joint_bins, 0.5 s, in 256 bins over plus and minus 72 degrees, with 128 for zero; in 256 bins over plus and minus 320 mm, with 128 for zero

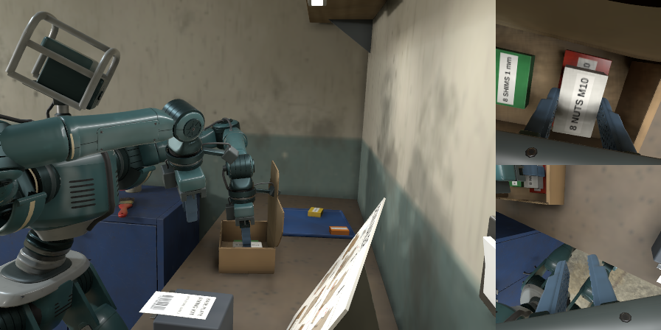R joints 119 41 -99 100 -48 79 -161, 411 -86 1101, -13 41 -90, 60 -69 -40, 24. L joints 107 40 -107 108 -86 80 -92, 453 157 945, 10 4 -99, 36 -93 0, 44. Torso joints 359. Base. Camera 789 -845 1352, -32 93 -18, 95 32 3

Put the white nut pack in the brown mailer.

128 128 128 128 128 128 128 55 128 128 128 128 128 128 128 135 128 128 128 128
